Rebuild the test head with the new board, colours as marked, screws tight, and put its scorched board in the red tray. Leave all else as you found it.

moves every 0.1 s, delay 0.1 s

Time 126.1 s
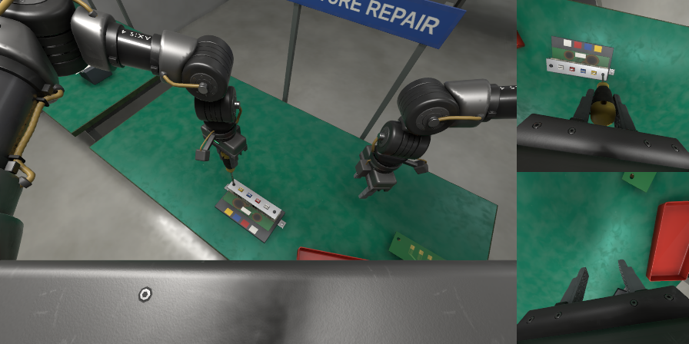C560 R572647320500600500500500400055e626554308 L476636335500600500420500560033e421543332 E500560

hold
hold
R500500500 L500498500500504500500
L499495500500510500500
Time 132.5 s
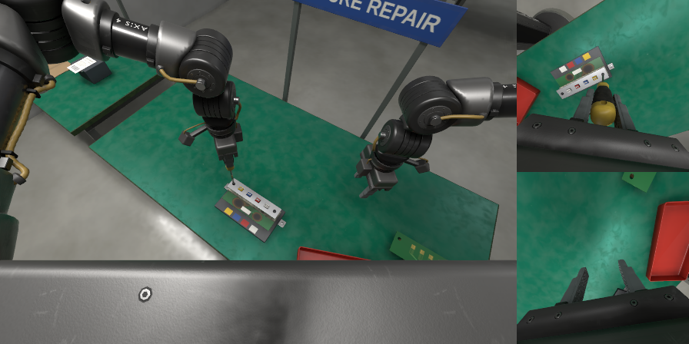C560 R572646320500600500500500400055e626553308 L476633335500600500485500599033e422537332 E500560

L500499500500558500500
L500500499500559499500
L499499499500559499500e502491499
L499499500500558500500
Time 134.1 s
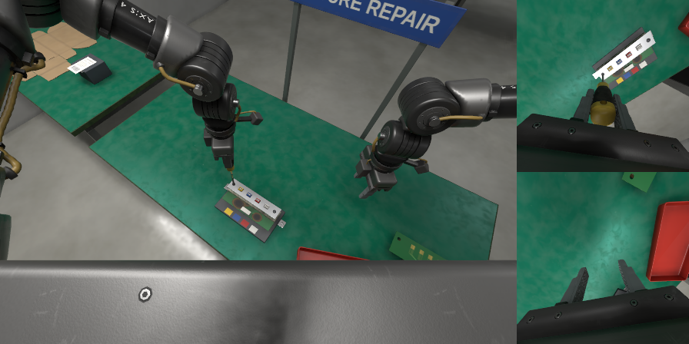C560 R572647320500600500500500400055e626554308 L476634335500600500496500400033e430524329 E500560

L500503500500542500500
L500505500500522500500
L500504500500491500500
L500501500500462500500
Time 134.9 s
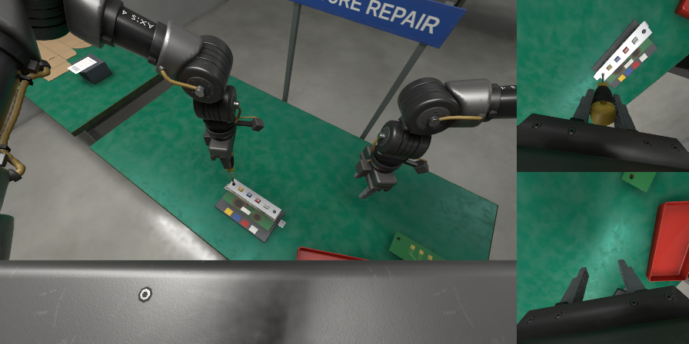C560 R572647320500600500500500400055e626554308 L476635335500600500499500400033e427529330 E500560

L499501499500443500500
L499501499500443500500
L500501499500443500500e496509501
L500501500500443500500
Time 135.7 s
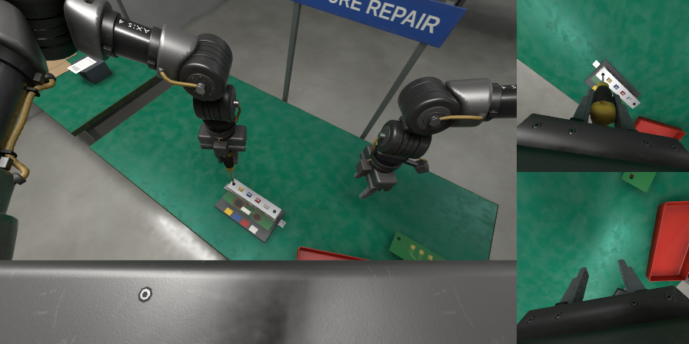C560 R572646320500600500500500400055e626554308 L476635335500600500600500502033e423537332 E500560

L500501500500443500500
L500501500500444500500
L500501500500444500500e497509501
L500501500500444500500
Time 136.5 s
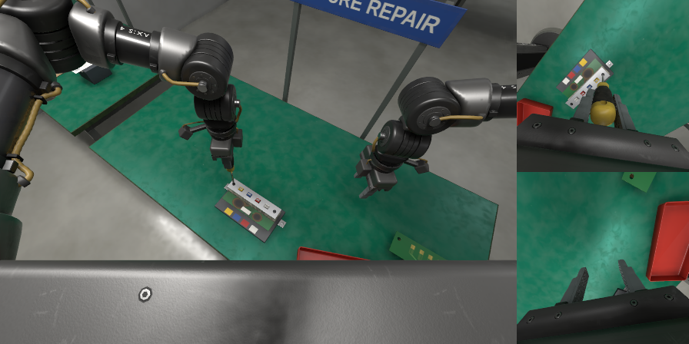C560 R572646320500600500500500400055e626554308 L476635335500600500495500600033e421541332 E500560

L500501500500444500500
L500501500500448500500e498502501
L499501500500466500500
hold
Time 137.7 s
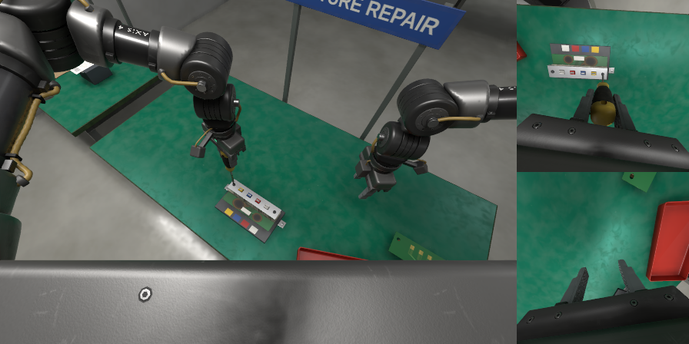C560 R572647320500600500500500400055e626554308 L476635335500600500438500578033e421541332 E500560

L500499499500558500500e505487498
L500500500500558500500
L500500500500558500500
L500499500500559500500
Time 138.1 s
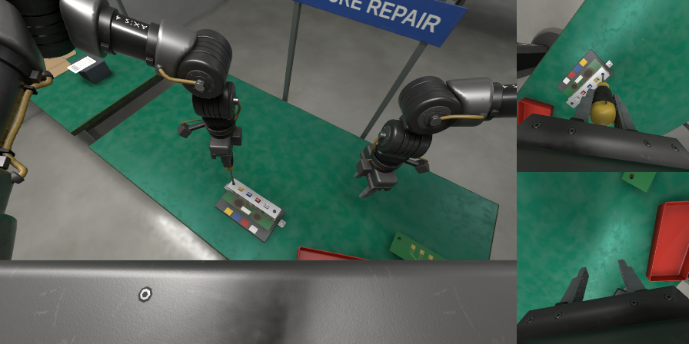C560 R572646320500600500500500400055e626553308 L476633335500600500516500599033e422535331 E500560

L500499499500558500500e505489499
L500499500500558500500
L500500500500558500500
L500500500500558500500e506489498
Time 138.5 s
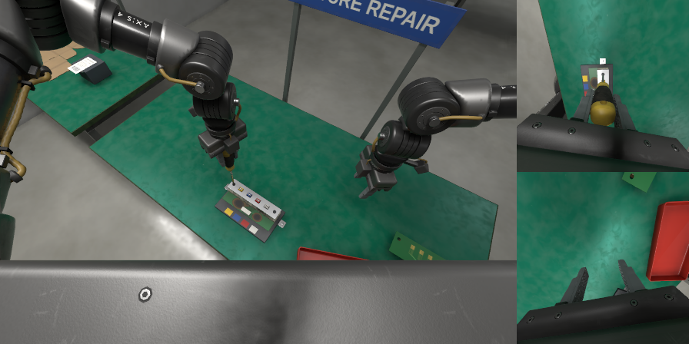C560 R572647320500600500500500400055e626554308 L476634335500600500584500554033e424532331 E500560

L499499500500558500500
L499499500500559499500
L500500500500559499500
L500500500500558500500e507489498
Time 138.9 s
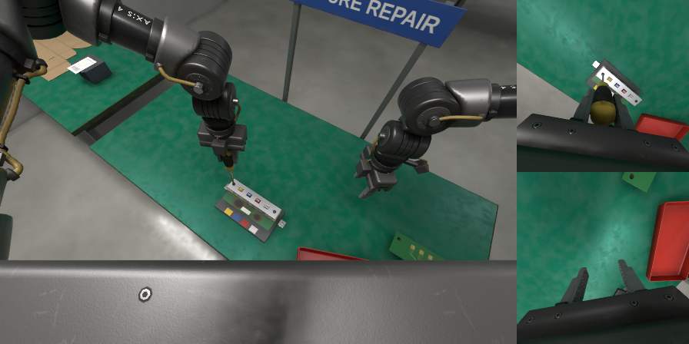C560 R572647320500600500500500400055e626554308 L476634335500600500597500475033e426528330 E500560

L500500500500558500500
L500499500500558500500
L500500499500559500500e501498499
L500499500500558500500
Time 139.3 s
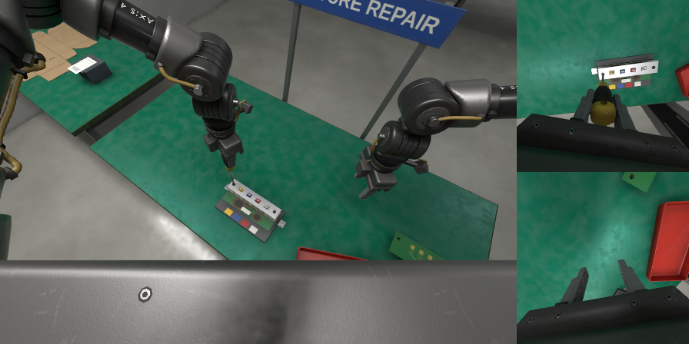C560 R572647320500600500500500400055e626554308 L476634335500600500546500411033e429524329 E500560

L499499500500558499500
L500499500500558499500e498500500
L500500499500556500500
L500503500500542500500
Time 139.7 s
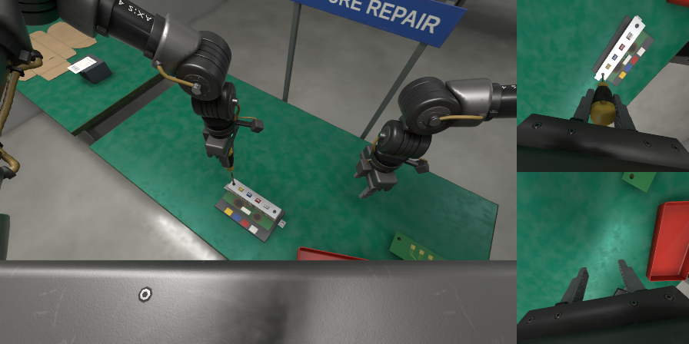C560 R572646320500600500500500400055e626554308 L476634335501600500466500406033e429523329 E500560

L500505500500523500500
L500504500500491500500
L500501500500462500500
L500501500500447500500
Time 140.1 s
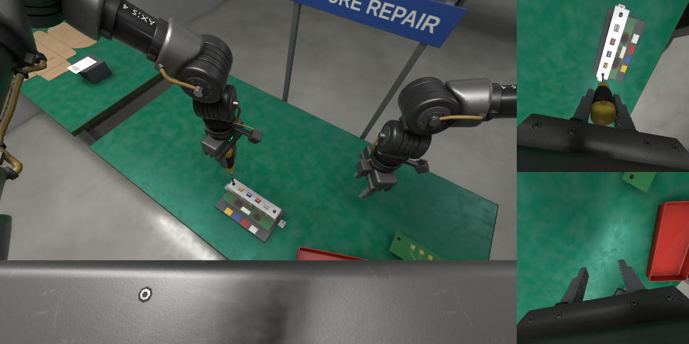C560 R572646320500600500500500400055e626554308 L476635335500600500453500412033e430524329 E500560

L499501500500444500500
L499501500500444500500
L499501500500444500500
L499501499500445500500e494510502
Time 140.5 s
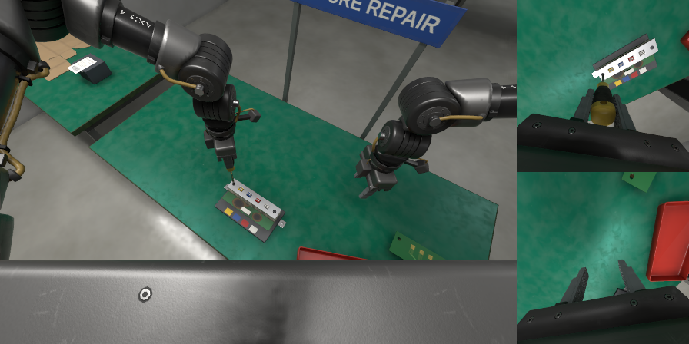C560 R572646320500600500500500400055e626554308 L476635336500600500530500405033e427529330 E500560

L499501499500444500500
L500501499500444500500
L500501500500444500500e498508501
L500501500499445500500
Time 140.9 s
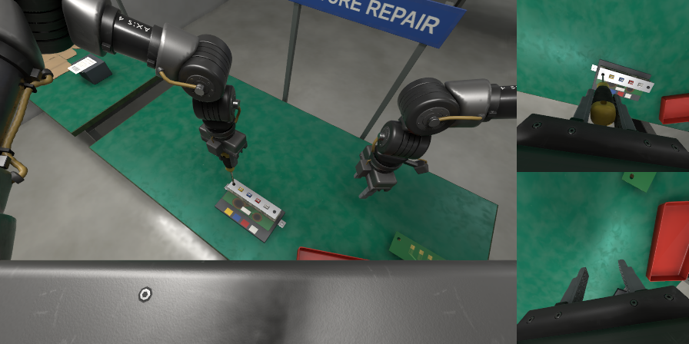C560 R572647320500600500500500400055e626554308 L476635335500600500589500455033e424533331 E500560

L500501500500444500500
L500501500500445500500
L500501500500444500500e498505501
L500501500500444500500
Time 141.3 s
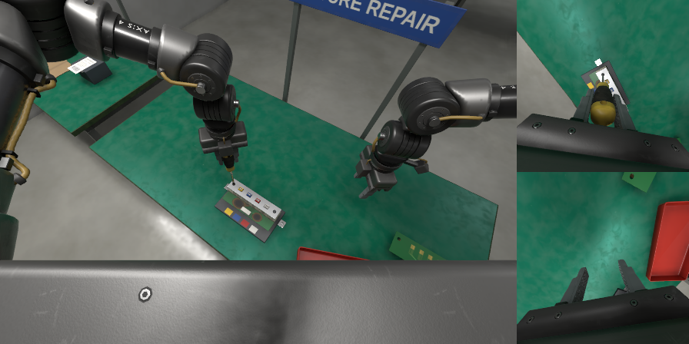C560 R572647320500600500500500400055e626554308 L476635335500600500595500532033e422537331 E500560

L500501500500444500500e500504500
L500501500500445500500
L500501500500444500500
L500501500500444500500
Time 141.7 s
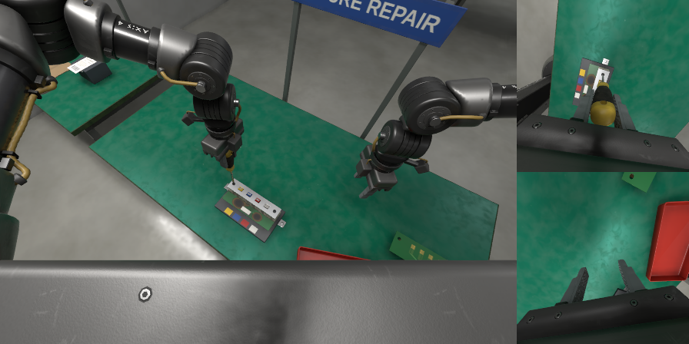C560 R572646320500600500500500400055e626553308 L476634335500600500544500590033e422538332 E500560

L500501500500445500500e498506501
L500501500500445500500e502497500
L500501500500445500500
L500501500500444500500e499503500
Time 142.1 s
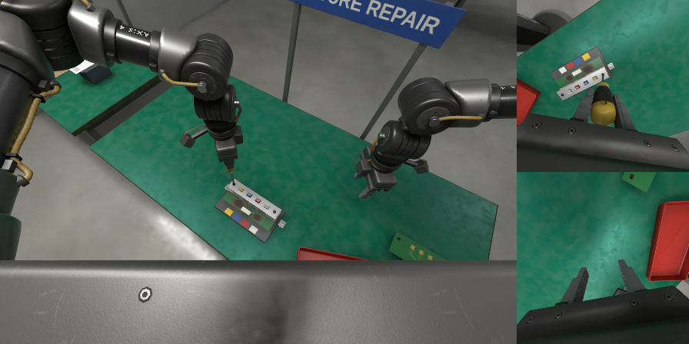C560 R572647320500600500500500400055e626554308 L476635336500600500467500594033e421540332 E500560

L500501500500448500500
L499501500500466500500
hold
hold
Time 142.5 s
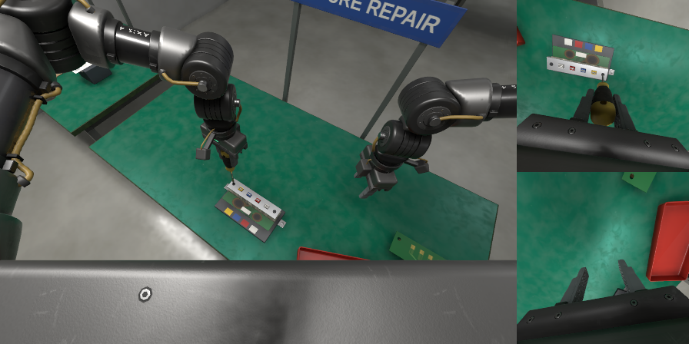C560 R572646320500600500500500400055e626553308 L476635335500600500419500559033e421542332 E500560

L500501500500500500500
hold
L500499500499502500500
L500496500500506500500
L500495500500517500500
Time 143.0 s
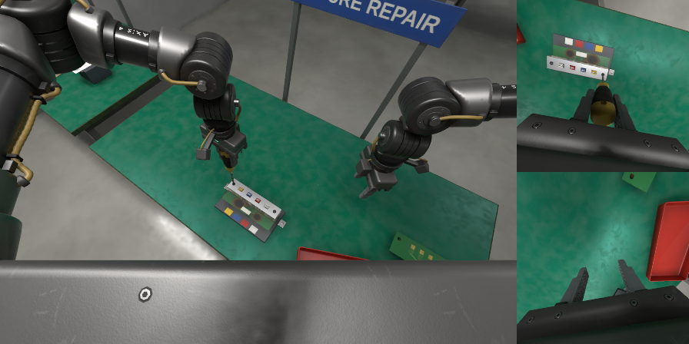C560 R572646320500600500500500400055e626553308 L476635335500600500420500560033e421542332 E500560

L500496500500535500500
L500499499500548500500e504490499
L500499500500552500500
L500499500500553500500
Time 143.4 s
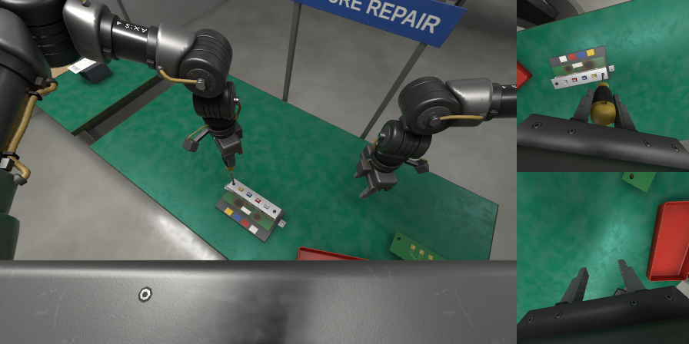C560 R572646320500600500500500400055e626553308 L476633335500600500460500592033e421539332 E500560

L500500499500553500500
L500500499500553500500
L500499500500553500500e505489499
L500499500500553500500
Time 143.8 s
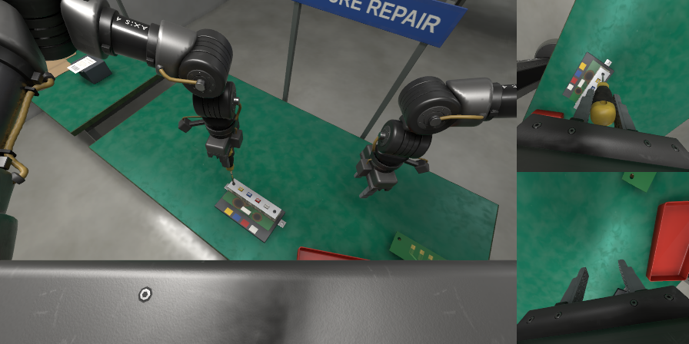C560 R572646320500600500500500400055e626553308 L476633335500600500533500594033e422536331 E500560

L500499500500553500500
L499500500500552500500
L499500500500553499500e504490498
L499500499500552499500
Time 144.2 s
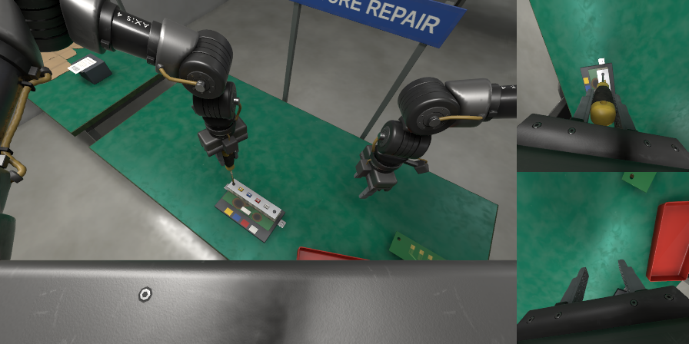C560 R572647320500600500500500400055e626554308 L476634335500600500589500546033e424533331 E500560

L500499500500553500500
L500499500500553500500
L500500500500552500500e506490498
L500501500500545499500
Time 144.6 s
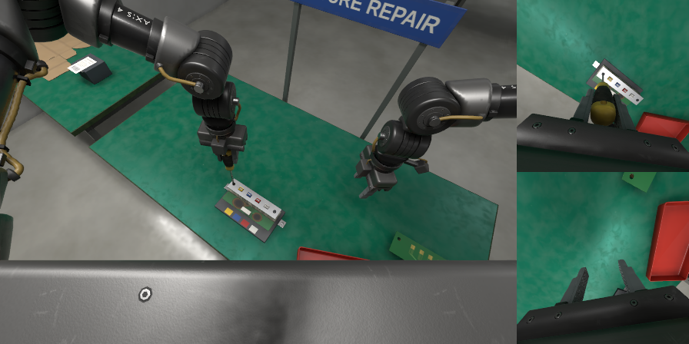C560 R572647320500600500500500400055e626554308 L476634335500600500596500472033e426529330 E500560

L500504500500532500500
L500505500500506500500
L500503500500475500500
L500501499500454500500
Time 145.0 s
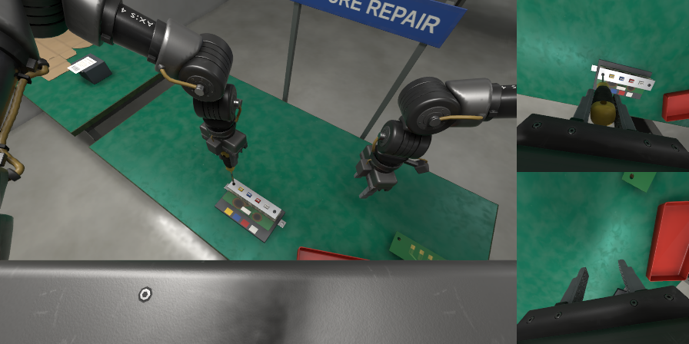C560 R572646320500600500500500400055e626554308 L476635336500600500584500446033e428527330 E500560

L500501499500446500500e494509502
L500501500500444500500
L500501500500444500500
L500501500500444500500e496508501
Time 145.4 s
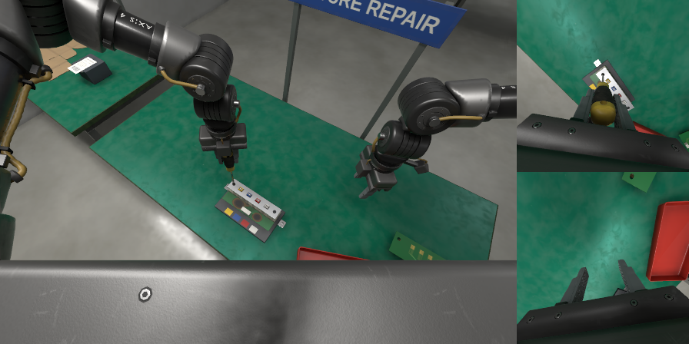C560 R572647320500600500500500400055e626554308 L476635335500600500598500518033e426531331 E500560

L500501500500445500500
L500501500500444500500
L500501500500444500500
L499501500500444499500
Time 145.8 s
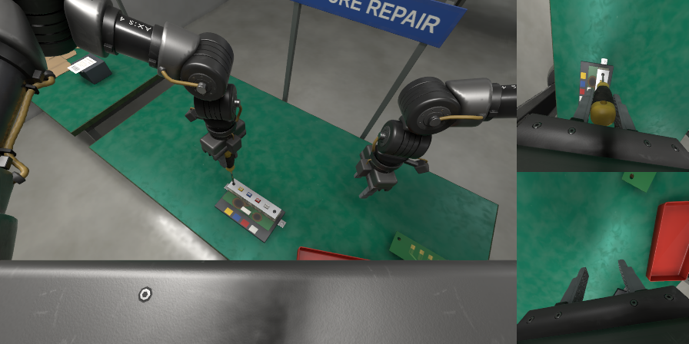C560 R572646320500600500500500400055e626554308 L476635335500600500557500582033e424534331 E500560

L499501500500444499500e494510501
L499501500500457500500
L500501500500477500500
hold
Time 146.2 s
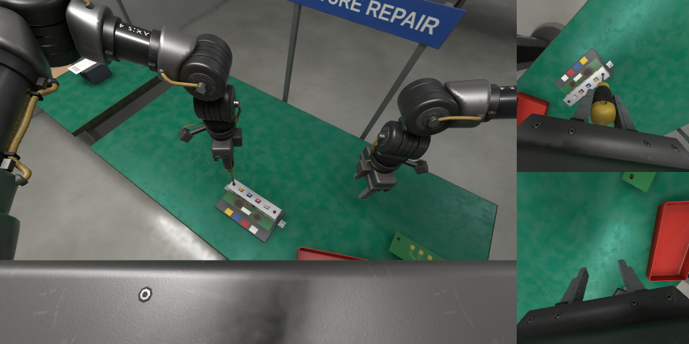C560 R572647320500600500500500400055e626554308 L476635336500600500493500600033e422539332 E500560

hold
hold
L500494500500503500500
L500487500500508500500
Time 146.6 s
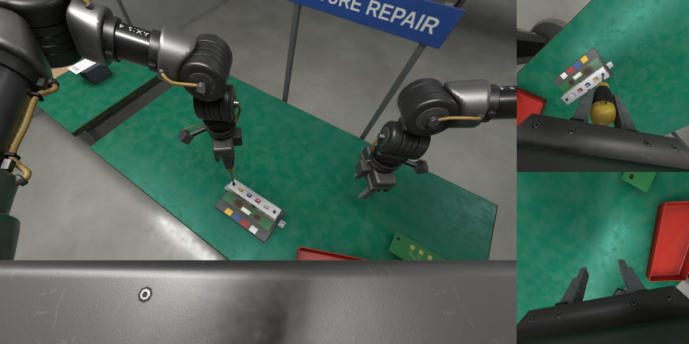C560 R572647320500600500500500400055e626554308 L476635336500600500491500600033e422539332 E500560

L501480499500523500500
L502479497500540500500e503477496
L506484496500550500500e508478496
L509490494500552500500
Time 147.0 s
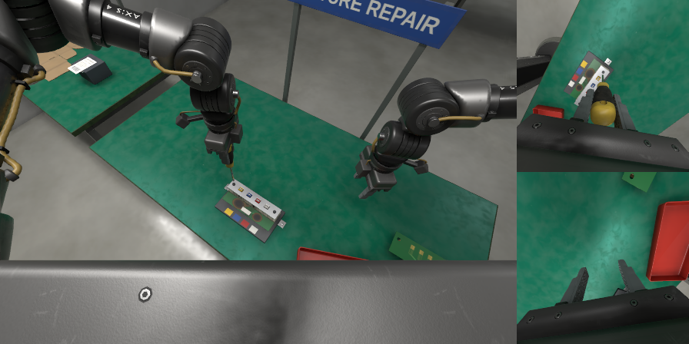C560 R572647320500600500500500400055e626554308 L477628335500600500531500595033e422533331 E500560

L512495492500553500500
L513497491500553500500
L514499490500553500500
L514499489500553500500e519490498
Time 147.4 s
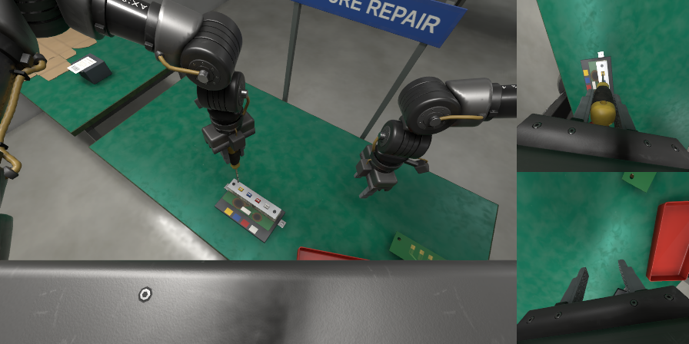C560 R572646320500600500500500400055e626553308 L482625332500600500588500548033e427527330 E500560

L514500489500553500500e519490498
L514499489500553500500e517492498
L514500490500552499500e517493497
L515500489500553499500
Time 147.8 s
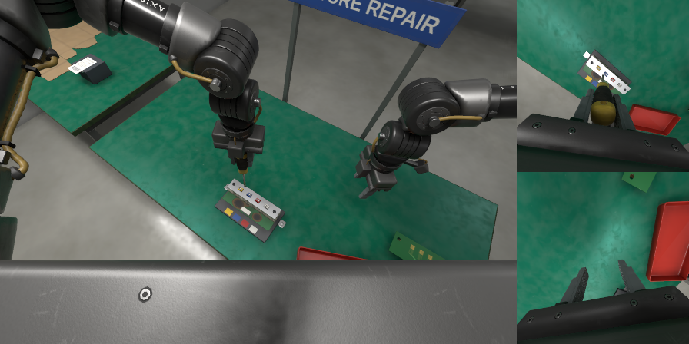C560 R572647320500600500500500400055e626554308 L488625327500600500597500475033e434524329 E500560

L515499489500553500500
L515499489500553500500
L515499490500553500500
L514499490500553499500e519491494
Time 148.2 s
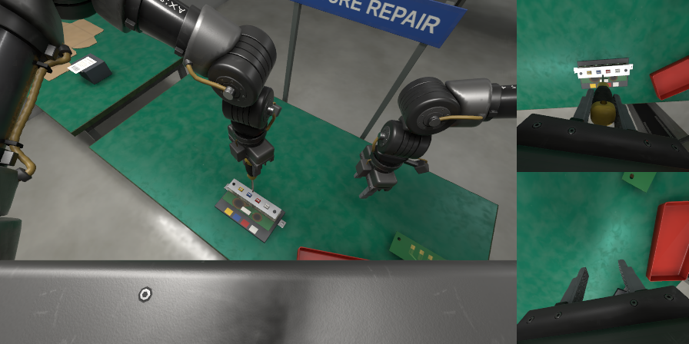C560 R572647320500600500500500400055e626554308 L494625323500600500553500415033e442521328 E500560

L514499490500553500500
L515499489500553500500
L515500489500553500500
L514499490500553499500
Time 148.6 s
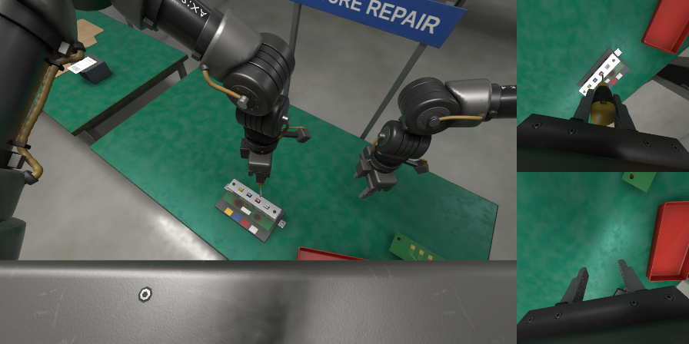C560 R572647320500600500500500400055e626554308 L500625318500600500480500402033e451518325 E500560

L514500490500552499500e519491491
L514500489500552500500
L514499490500550500500e518496493
L513499490500547500500e511504498
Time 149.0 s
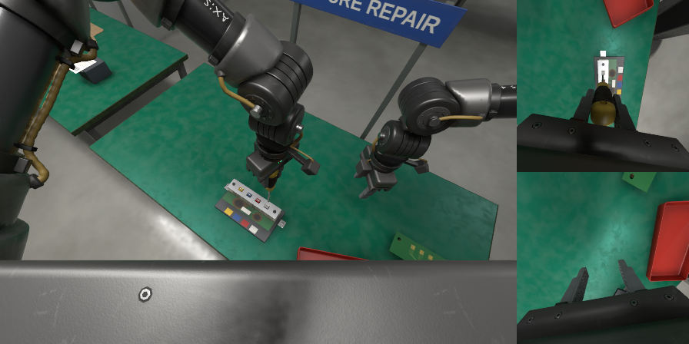C560 R572647320500600500500500400055e626554308 L506625314500600500418500442033e459514322 E500560

L510499492500539500500e508504499
L508500494500531500500e509500497
L505500496500522500500
L503500497500513500500
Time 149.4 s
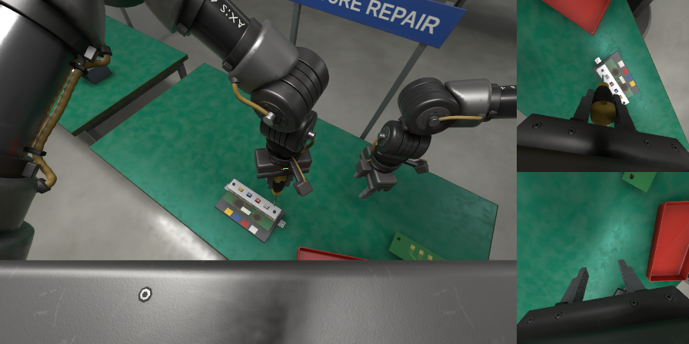C560 R572647320500600500500500400055e626554308 L510625311500600500400500491033e463515320 E500560

L501499499500506500500
L500499500
L500500500
L500500500500500500500
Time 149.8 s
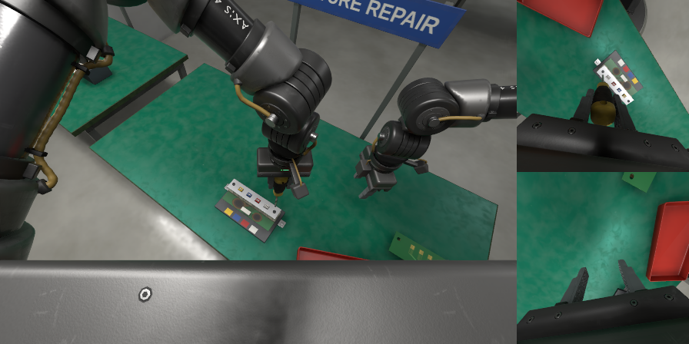C560 R572647320500600500500500400055e626554308 L511625311500600500400500499033e464515320 E500560

hold
L500502499500496500500
L500507499500489500500
L500513499500484500500
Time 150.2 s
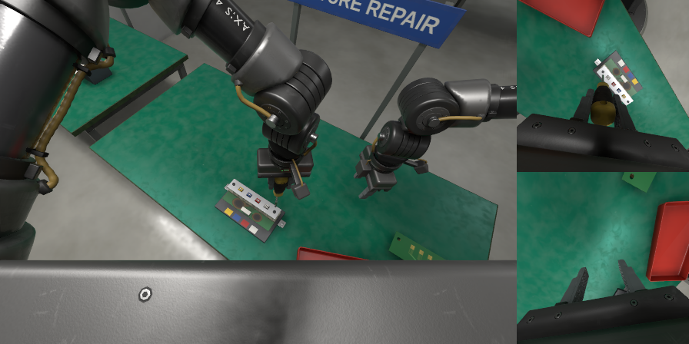C560 R572647320500600500500500400055e626554308 L511626311500600500400500496033e464515320 E500560

L500517500500482500500e498525510
L500517500500482500500e496528511
L499515500500481500500
L499511500500482500500
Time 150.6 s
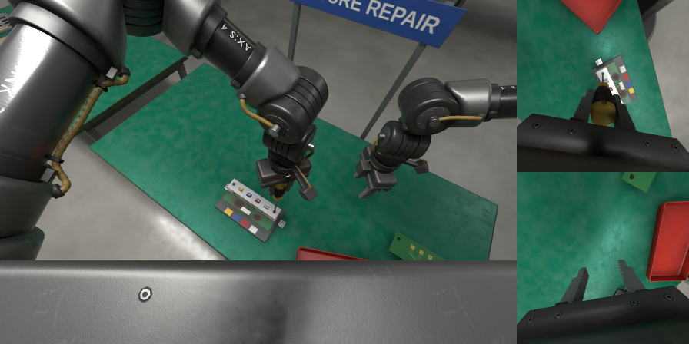C560 R572647320500600500500500400055e626554308 L511633310500600499404500470033e464524323 E500560

L499509499500482500500
L500507499501474500500
L500503500501460500500
L500502500500450500500
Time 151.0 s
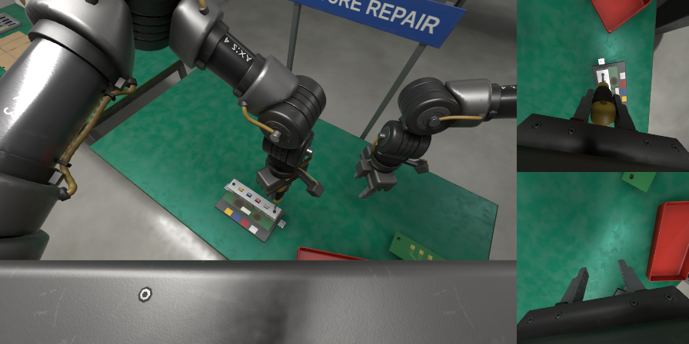C560 R572647320500600500500500400055e626554309 L511636311500600500420500440033e464529325 E500560

L500501500500446499500
L500501500500445500500
L500501500500444500500
L499501500500444500500e496511503
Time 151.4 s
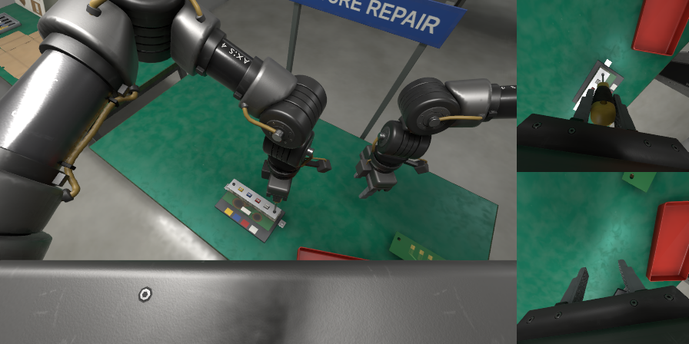C560 R572647320500600500500500400055e626554308 L511636311500600500484500401033e462534327 E500560

L499501500500445499500
L499501500500444499500
L500501500500445500500e498510502
L500501500500445500500e499504501
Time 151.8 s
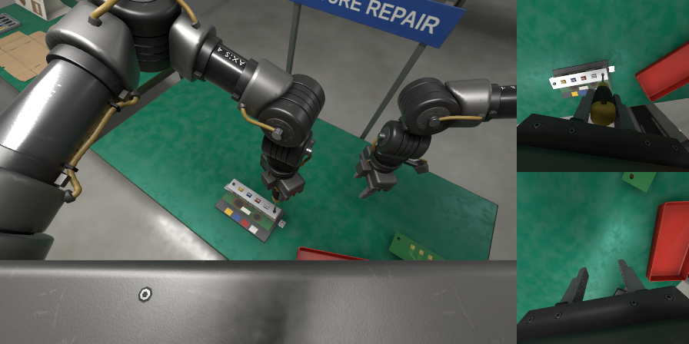C560 R572647320500600500500500400055e626554308 L511636311500600500559500419033e459539328 E500560

R500500500 L500501500500445500500
L501501500500445500500
L501501500500445500500e499509501
L500501500500445500500e499505501
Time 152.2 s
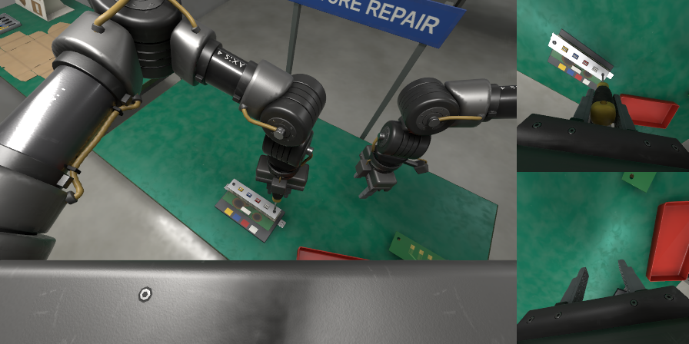C560 R572647320500600500500500400055e626554308 L511636311500600500599500485033e459541329 E500560

L500501500500445499500e499504500
L500501500500445500500e500497500
L500501500500445500500e500496500
L500501500500445500500
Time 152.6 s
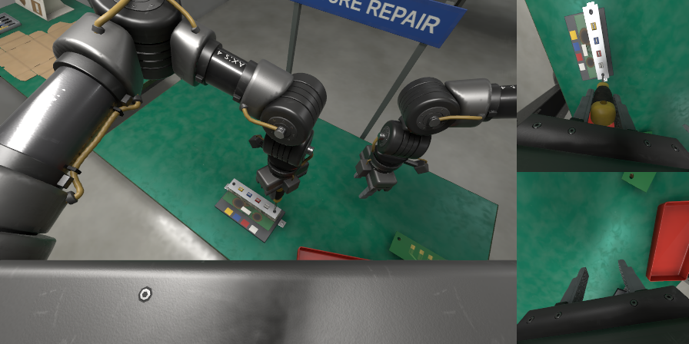C560 R572647320500600500500500400055e626554308 L511636311500600500581500559033e459542329 E500560

L500501500500445500500e500500500
L500501500500444500500e500497500
L500501500500445500500
L500501499500445500500e500501500
